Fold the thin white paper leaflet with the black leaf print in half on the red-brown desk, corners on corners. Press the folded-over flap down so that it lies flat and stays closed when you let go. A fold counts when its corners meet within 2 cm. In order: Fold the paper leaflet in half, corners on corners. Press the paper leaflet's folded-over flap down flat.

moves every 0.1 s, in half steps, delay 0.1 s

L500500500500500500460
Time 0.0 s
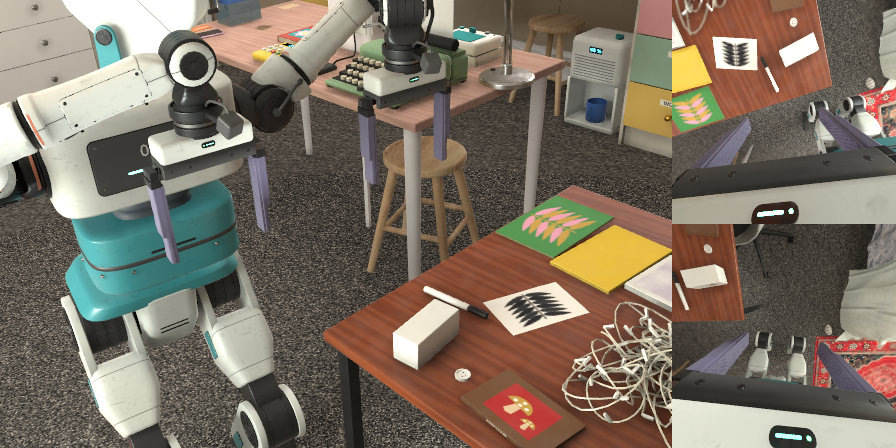C530 R447632467500600500414500449128e379582441 L518634520500600500414500449128e513573595

L514504495
L537512486500502500500
L560524476500506500500
L575532469500508500500
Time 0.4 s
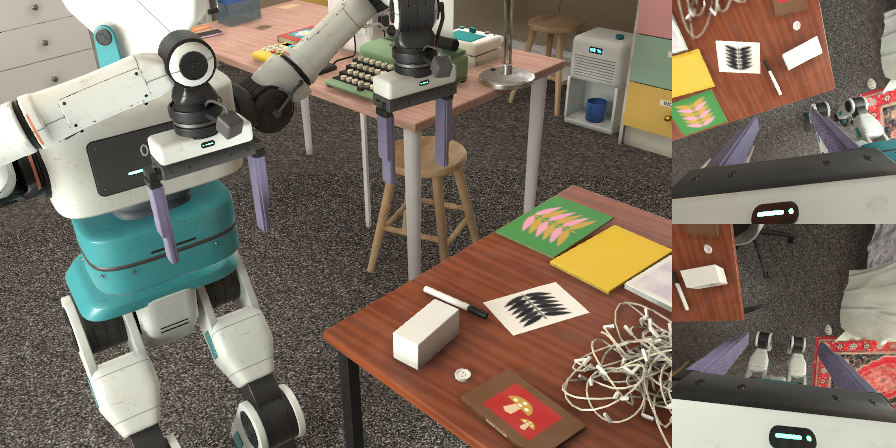C530 R447632467500600500414500449128e379582441 L524635518500600500413500450088e514573593

L583538466500506500500
L583544468500506498500
L579552468498508498500
L577556468498508498500
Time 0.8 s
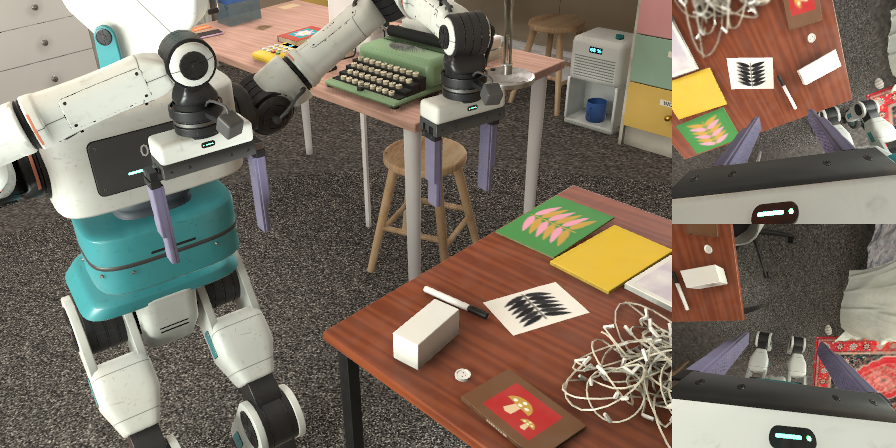C530 R447632467500600500414500449128e379582441 L542644511499600501411500455088e519575584

L572564471500506498500
L566570472500506498500
L558576474498508498500
L552584479498508498500
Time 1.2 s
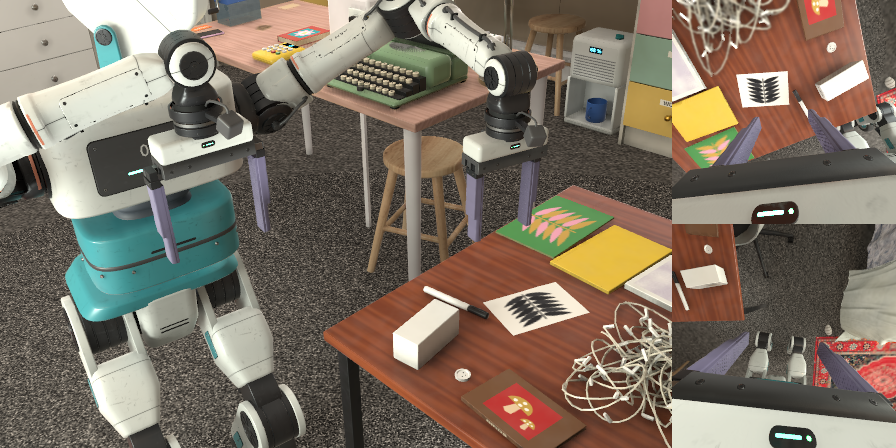C530 R447632467500600500414500449128e379582441 L557659505499600501408500460088e524580572

L542588482498506498500
L535592485498506498500
L525584490498506498500
L515566492498506498500
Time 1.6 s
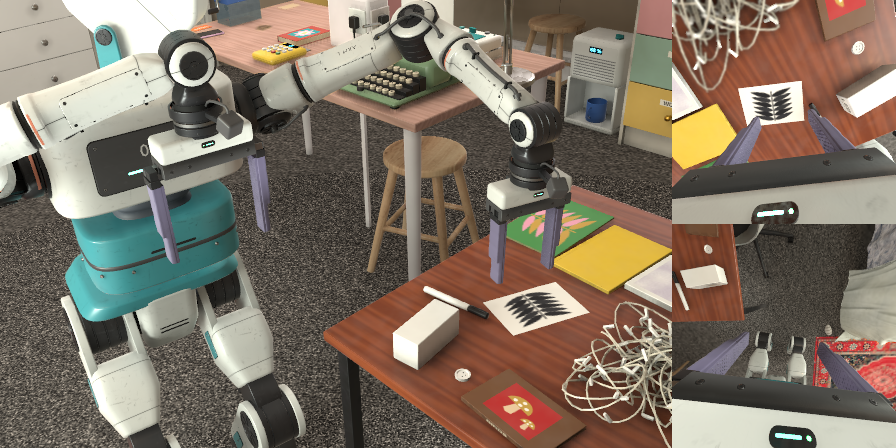C530 R447632467500600500414500449128e379582441 L566681502499600501406500465088e529590562

L506540495
L502516498
hold
hold
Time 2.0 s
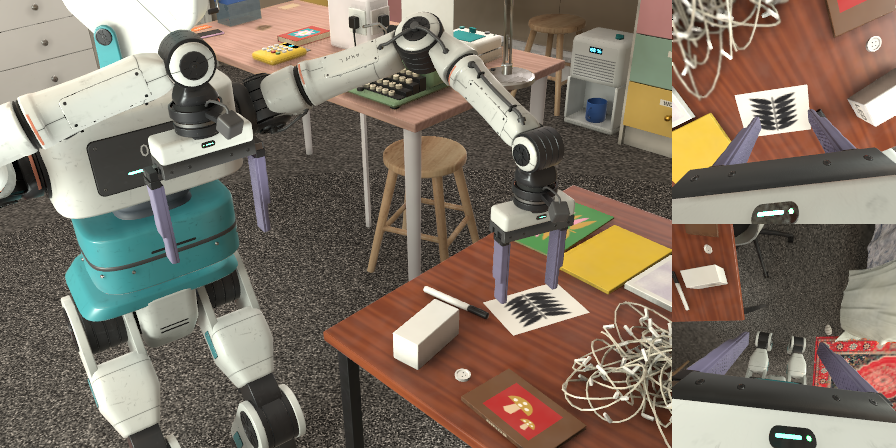C530 R447632467500600500414500449128e379582441 L567686501500600500406500467088e529593561

L500502500
L502518498
L504532498
L504534498
L502528498
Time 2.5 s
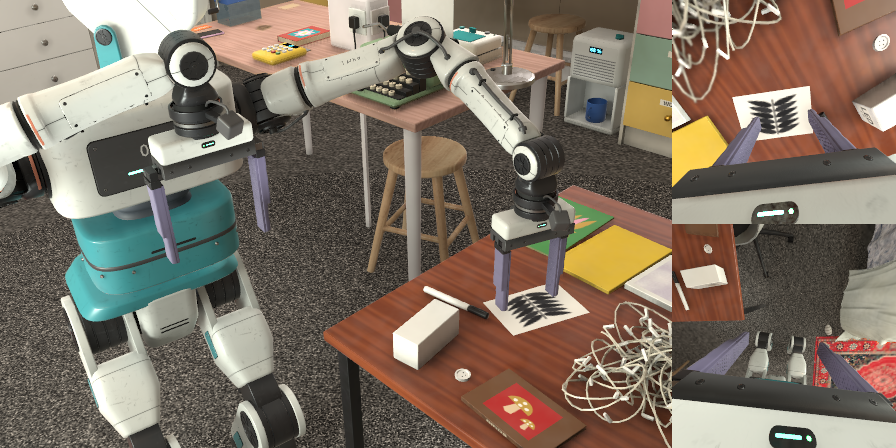C530 R447632467500600500414500449128e379582441 L568691501500600500406500466088e530594559

L500520498
L500514500
L500514500
L500514500
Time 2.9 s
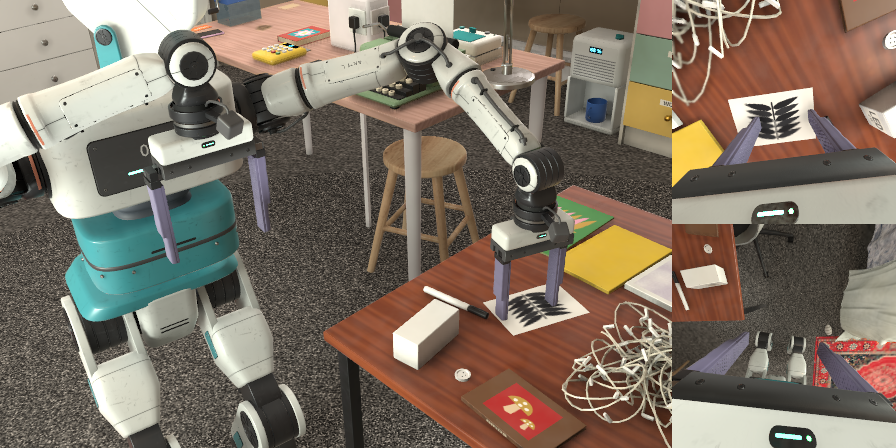C530 R447632467500600500414500449128e379582441 L568695500500600500406500466088e530596558

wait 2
L500512500500500500495
L502512502500500500490
L504512502500500500490
L504512502500500500490
L504512502
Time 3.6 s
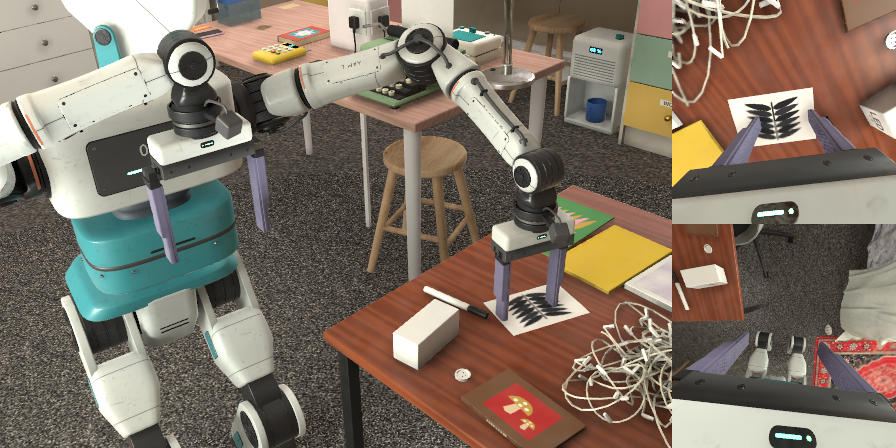C530 R447632467500600500414500449128e379582441 L568695500500600500406500466088e530597557

L504512504500500500490
L504512504500500500490
L505512506500502500490
L505512506500502500490
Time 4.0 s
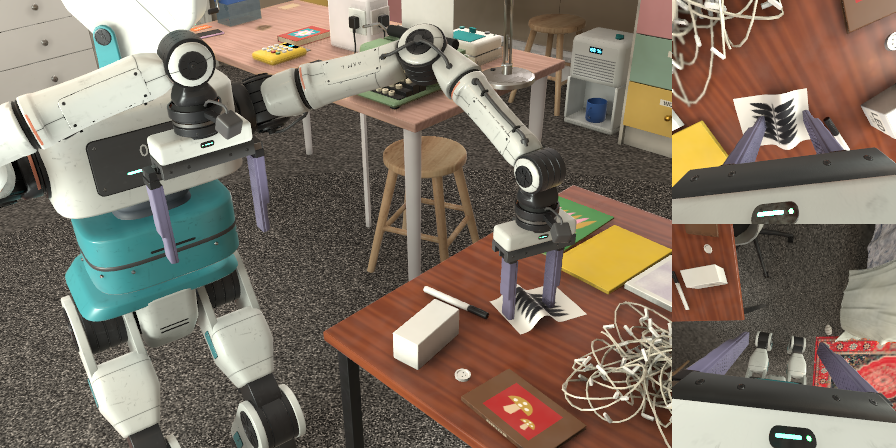C530 R447632467500600500414500449128e379582441 L569695500500600500406500466068e530597557

L505512506502500500490
L505512506502500500490
L502512504500500500490
L502512504500500500490
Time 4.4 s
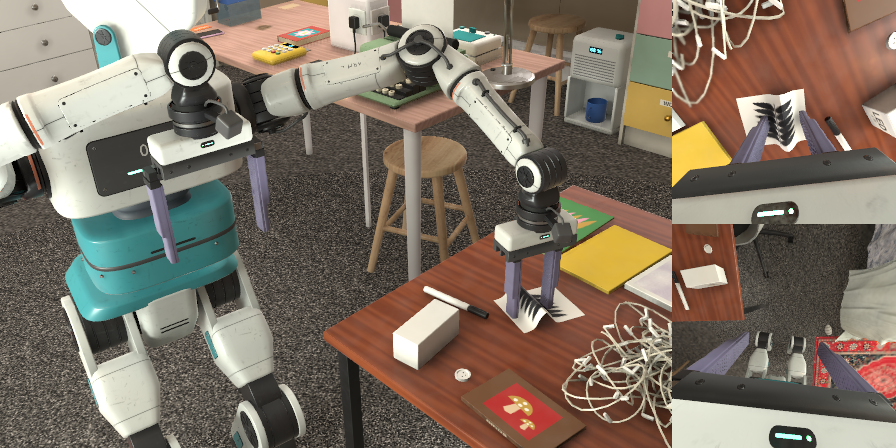C530 R447632467500600500414500449128e379582441 L569695500500600500406500467057e531597557

L500512504500500500490
L500512504502500500490
L500512504502500500490
L500512504500500500490
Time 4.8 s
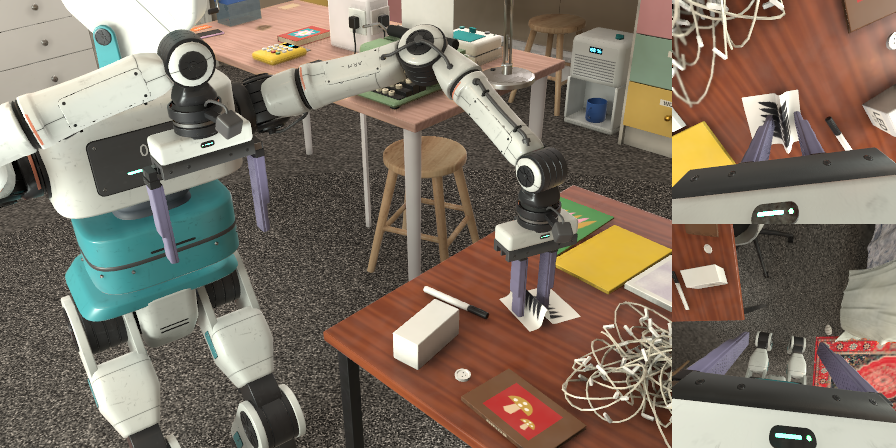C530 R447632467500600500414500449128e379582441 L569695500500600500406500467037e531597557

L501512506500500500496
hold
L501512506502500500522
L505512506502500498500
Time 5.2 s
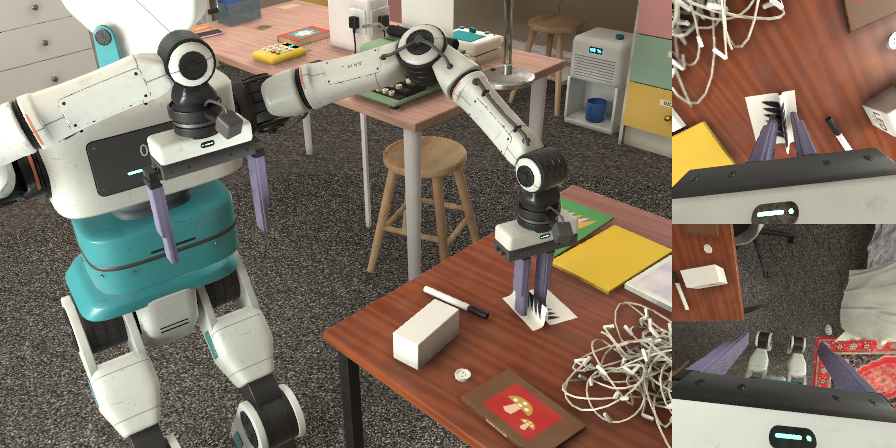C530 R447632467500600500414500449128e379582441 L569695500500600499406500467025e531597557

L507510507503500494540
L511508509505500489540
L509508507505500491540
L507510505504500496540
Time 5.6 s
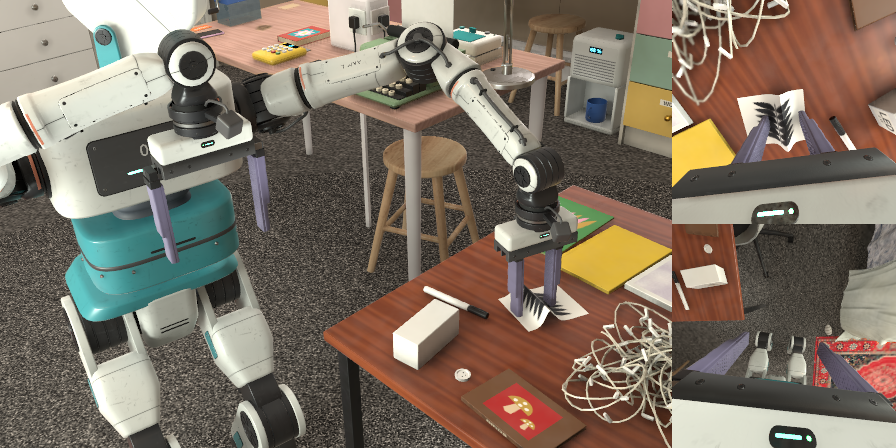C530 R447632467500600500414500449128e379582441 L571695501505600501406505467065e530596557

L507510505502500498540
L507512505502500498520
L505512506502500498500
L505516506500500504500
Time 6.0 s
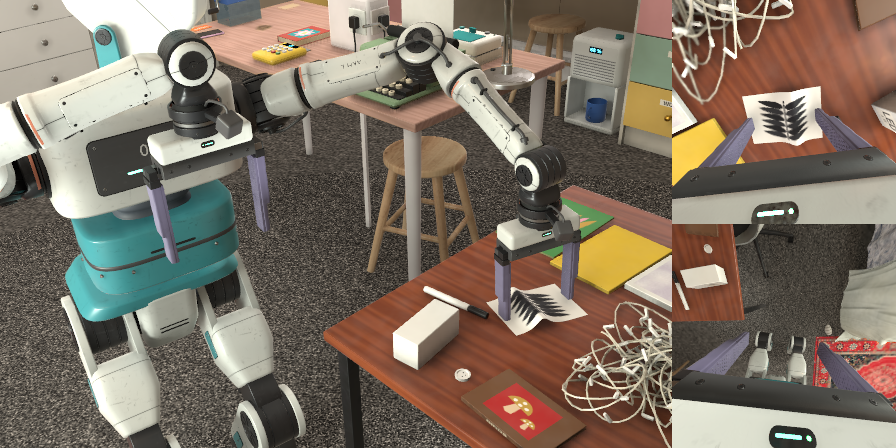C530 R447632467500600500414500449128e379582441 L572694501505600501406505467113e530596557

L505518506497500510500
L505516506499500506500
hold
hold
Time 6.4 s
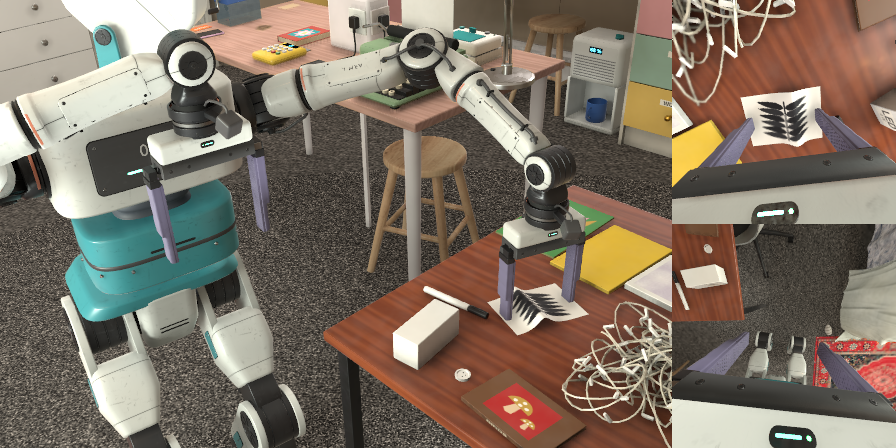C530 R447632467500600500414500449128e379582441 L573695502500600500406500467113e531599557

hold
hold
L500512504500500500495
hold
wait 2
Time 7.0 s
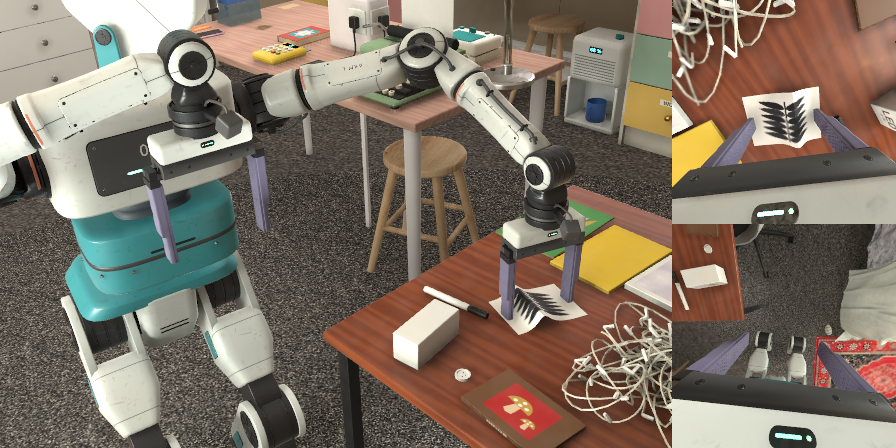C530 R447632467500600500414500449128e379582441 L573695502500600499406500467108e531599557

L502512504502500500490
L505512506
L507512505500500500490
L507512507500500500490
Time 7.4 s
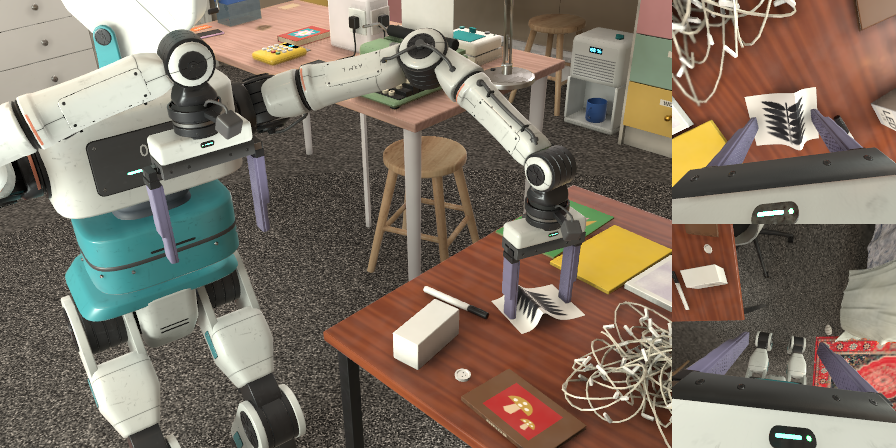C530 R447632467500600500414500449128e379582441 L573695502500600500406500467090e531599557

L505512506500500500493
hold
hold
hold
L505512506500500504495
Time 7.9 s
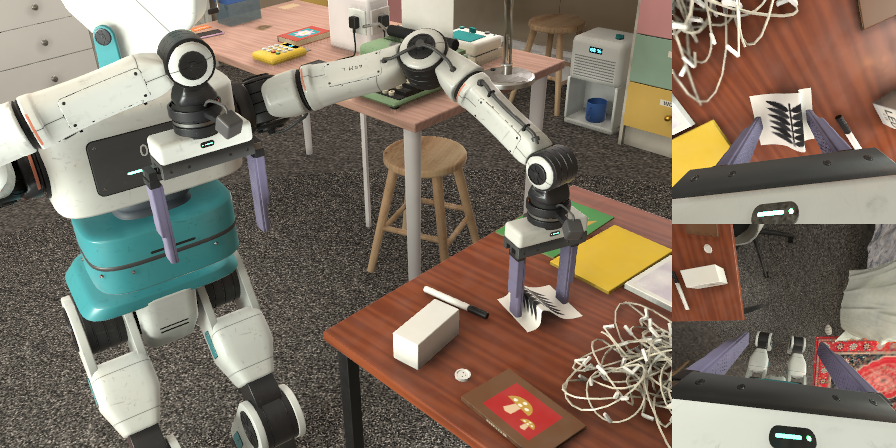C530 R447632467500600500414500449128e379582441 L573695502500600499406500467081e531599557

L507510505499500510500
L507508505497500510490
L509510507497500508490
L507512507499500506490e499506492
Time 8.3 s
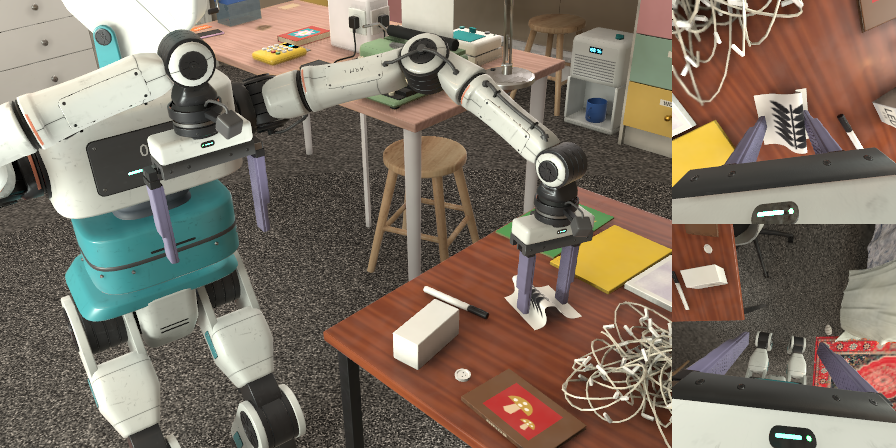C530 R447632467500600500414500449128e379582441 L575695502496600498406495467066e531601556

L509512507499500506490e498502484
L507514507500500504490e499502486
L505514506500500504490
L498512504500500504490
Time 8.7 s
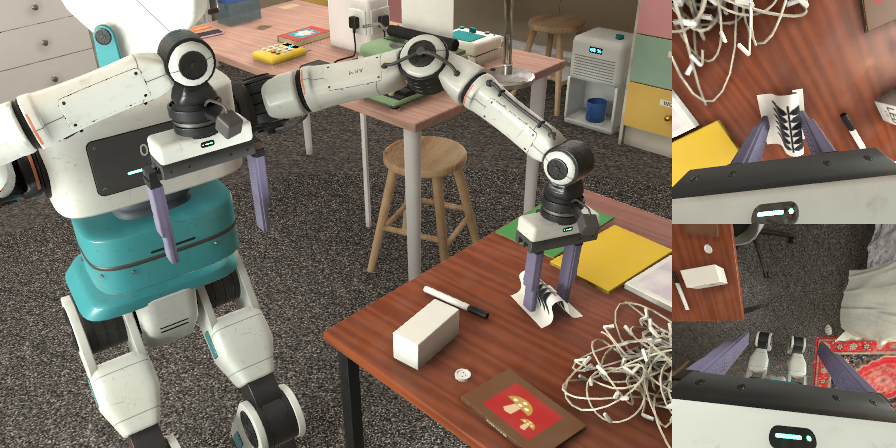C530 R447632467500600500414500449128e379582441 L577695503494600498406494467052e531600554

hold
L496512502500500502497
hold
hold
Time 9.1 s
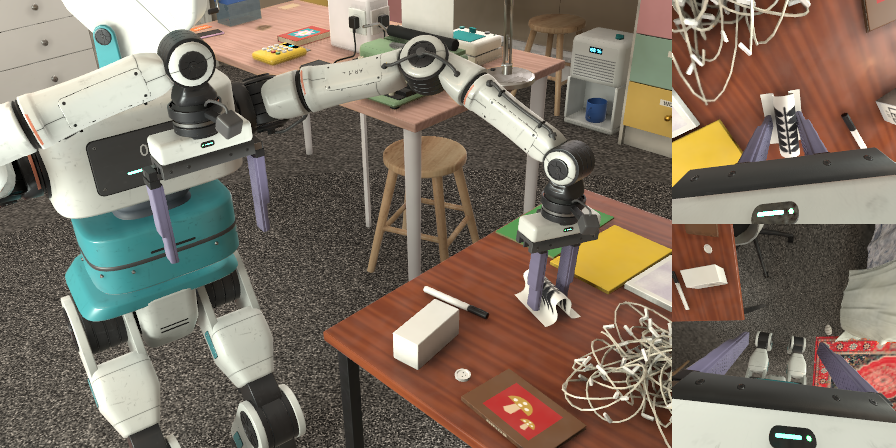C530 R447632467500600500414500449128e379582441 L577695503495600498406494467043e531601554

hold
L496508504500500502497
L498500504502500498500
L498496504503500494490
L500494502503500492500
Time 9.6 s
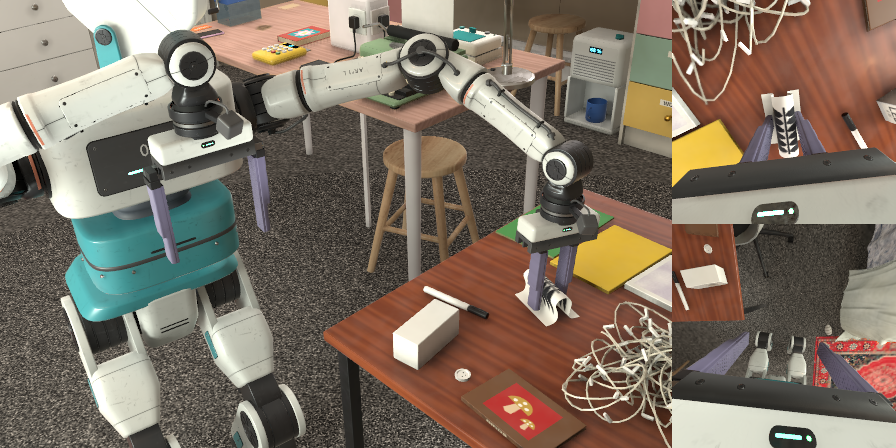C530 R447632467500600500414500449128e379582441 L577695503496600498406495467040e531600554

L500496500501500494500
hold
hold
L500500500500500500490
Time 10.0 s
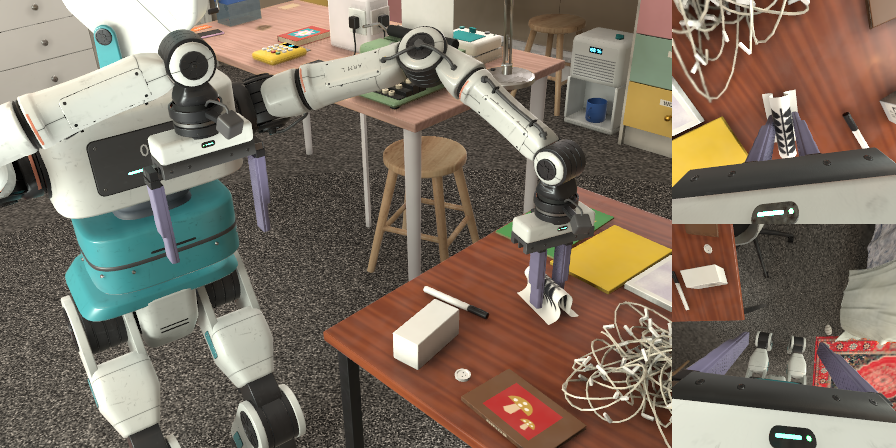C530 R447632467500600500414500449128e379582441 L577694504500600500406500467030e530597555

L500500500500500500490
L500500500500500500497
hold
L500500500500500500492
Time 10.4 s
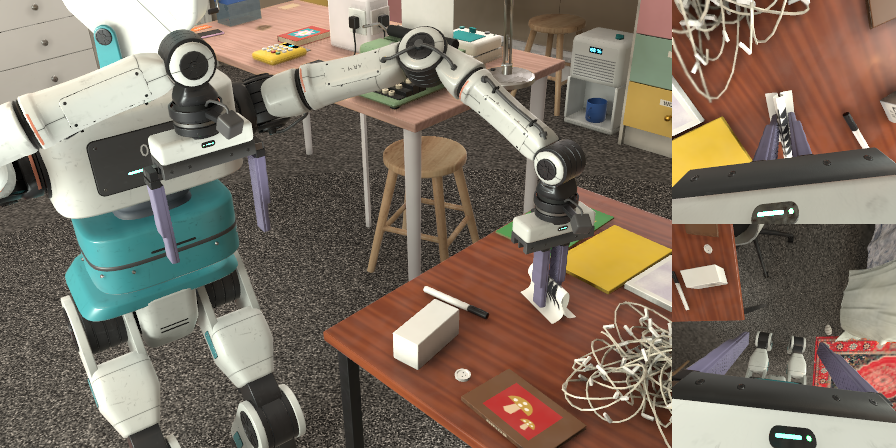C530 R447632467500600500414500449128e379582441 L577694504500600500406500467017e530597555

hold
hold
hold
L500502500500500500495
hold
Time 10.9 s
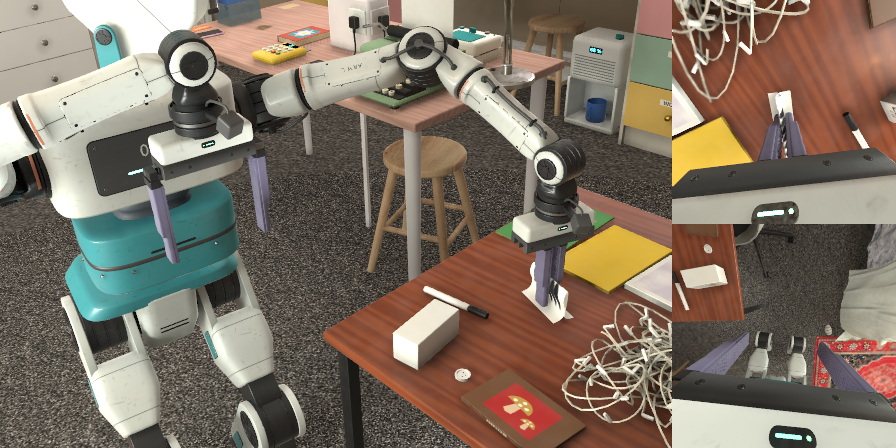C530 R447632467500600500414500449128e379582441 L577694504500600500406500467008e530597555

hold
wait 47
L502498500
L504492502
L504488502
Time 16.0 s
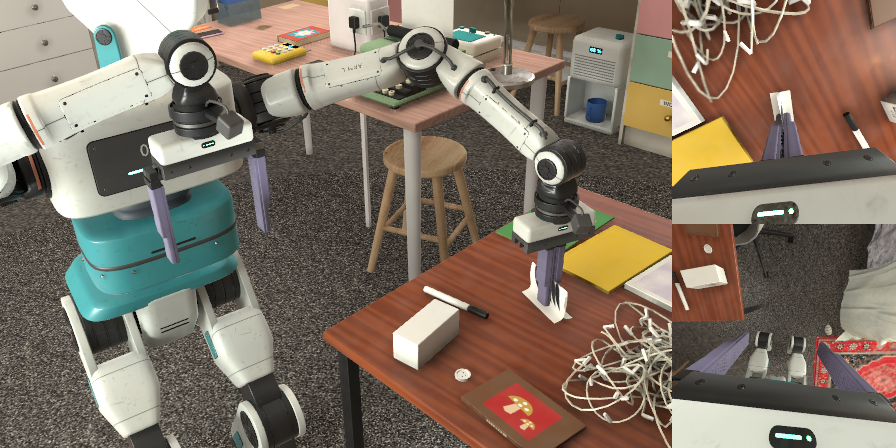C530 R447632467500600500414500449128e379582441 L577694504500600500406500467002e530597555

L508486503
L512488503
L508494503
L502498502
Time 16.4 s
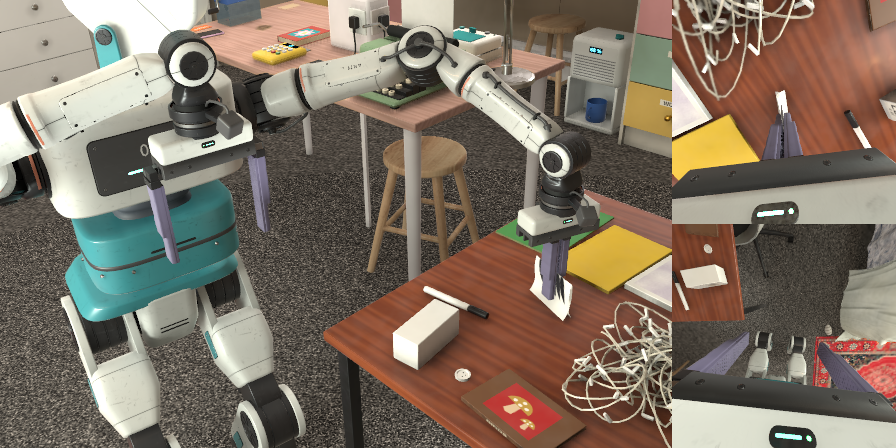C530 R447632467500600500414500449128e379582441 L579691504500600500406500466002e530597555

hold
hold
L498502500500500500522
L496502498500500500540
L492498497
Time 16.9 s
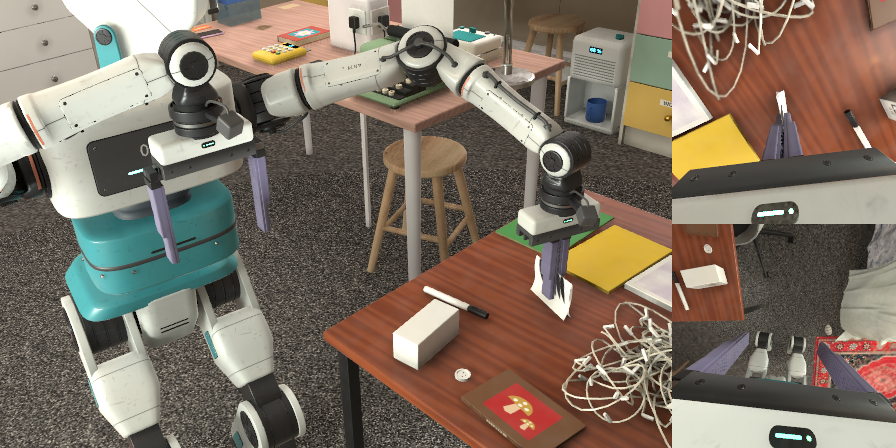C530 R447632467500600500414500449128e379582441 L579691504500600500406500467002e530597555

L485494493500500500540
L479488492500500500539
L475480490500500500522
L471476491
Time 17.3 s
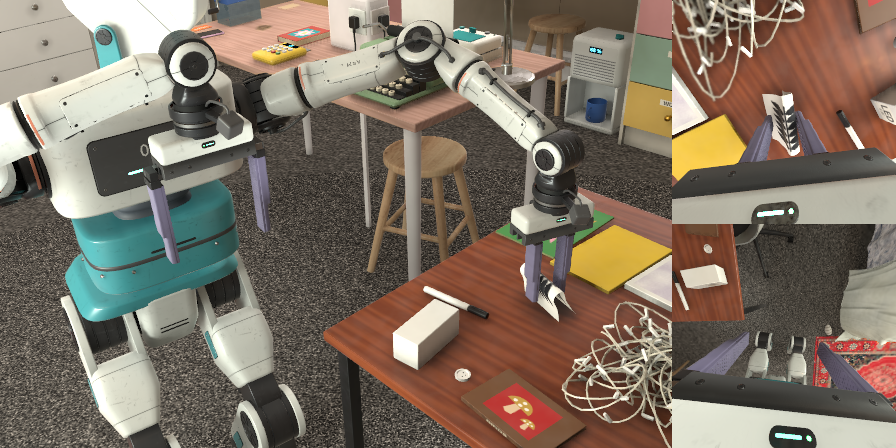C530 R447632467500600500414500449128e379582441 L575689503501600500406500467042e530595556

L471478491500500502514
L473484491
L475488490500500500486
L479494494
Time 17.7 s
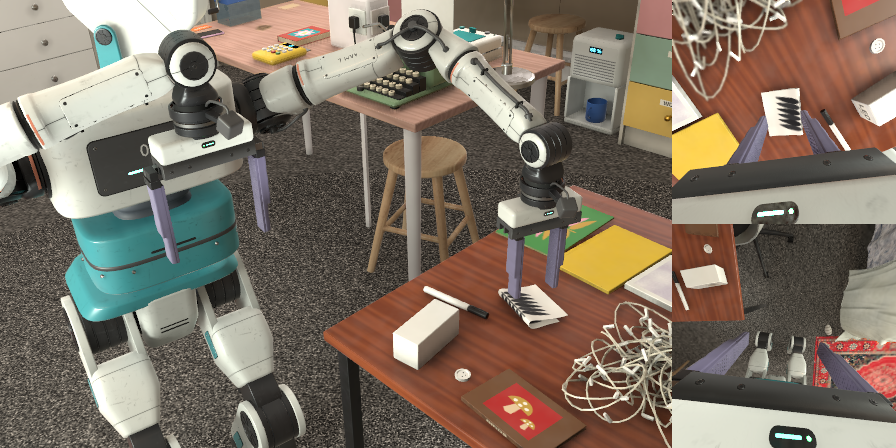C530 R447632467500600500414500449128e379582441 L569684501500600500406500466062e528590558

L485498495
hold
L498500498
hold
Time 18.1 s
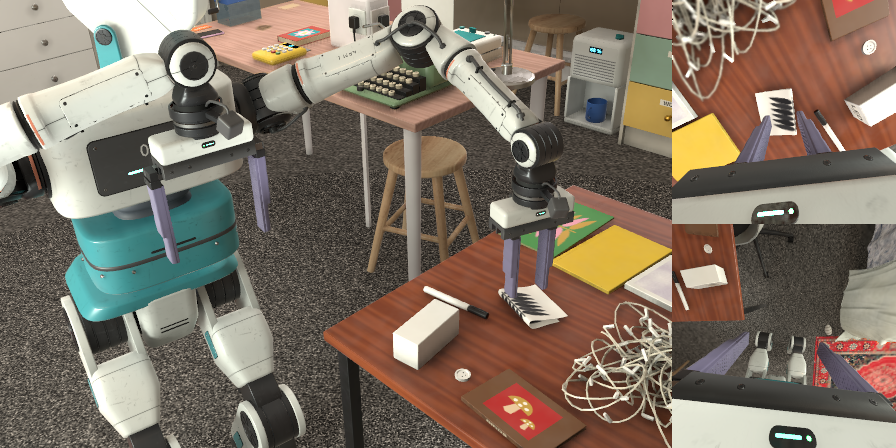C530 R447632467500600500414500449128e379582441 L567684500500600500406500466048e528589559

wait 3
L515504507500500500464
L529508511
L533516511
L527520509
